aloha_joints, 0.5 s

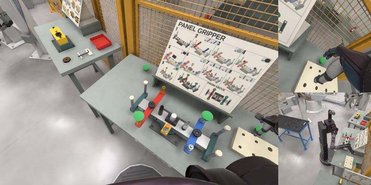R joints -42 39 50 115 30 -72 45, 234 -545 159, 0 0 -100, 52 -86 0, 65, tips 12 0 105, 20 78 105, 5 78 105, -8 34 55, -18 33 50. Torso joints 807. Base. Head -8 55. Camera 120 -14 690, 57 -8 -82, -14 -99 0
[-0.742, 0.681, 0.866, 2.007, 0.530, -1.265, 0.780, 0.81, 0.012, 0.000, 0.105, 0.020, 0.078, 0.105, 0.005, 0.078, 0.105, -0.008, 0.034, 0.055, -0.018, 0.033, 0.050, 0.807, 0.000, 0.000, 0.000, -0.141, 0.959]

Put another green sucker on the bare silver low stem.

[-0.688, 0.864, 0.719, 1.727, 0.437, -1.290, 1.207, 0.81, 0.012, 0.000, 0.104, 0.020, 0.078, 0.105, 0.005, 0.078, 0.105, -0.008, 0.034, 0.055, -0.018, 0.033, 0.050, 0.808, 0.000, 0.000, 0.000, -0.139, 0.959]
